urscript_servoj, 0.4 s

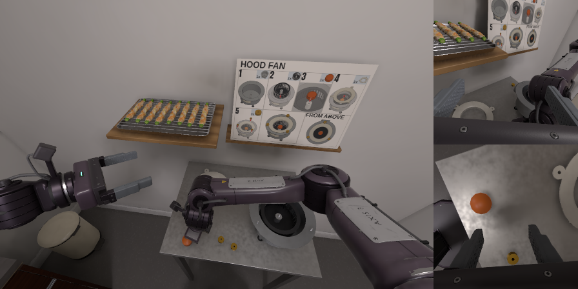R joints 66 7 -98 93 -71 -35 -78, 374 74 109, 19 11 -98, 92 -36 14, 61. L joints -19 34 45 141 -71 18 -111, 394 196 446, 56 -80 -22, -79 -60 14, 110. Torso joints 921. Base. Head 0 44. Camera 137 3 776, 72 0 -70, 0 -100 0
servoj([1.1469, 0.1274, -1.7159, 1.6282, -1.2447, -0.6108, -1.3620]) # right
rq_move(114) # right
servoj([-0.3396, 0.5988, 0.7891, 2.4599, -1.2433, 0.3130, -1.9294]) # left
rq_move(0) # left
set_torso([0.921])
set_base([0.000, 0.000, 0.0000])
set_head([0.0047, 0.7681])

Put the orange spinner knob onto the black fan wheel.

servoj([1.1884, -0.1828, -1.8551, 1.2194, -1.2372, -0.2821, -1.5682]) # right
servoj([-0.3372, 0.5987, 0.7821, 2.4665, -1.2402, 0.3052, -1.9251]) # left
set_base([0.000, 0.000, 0.0002])
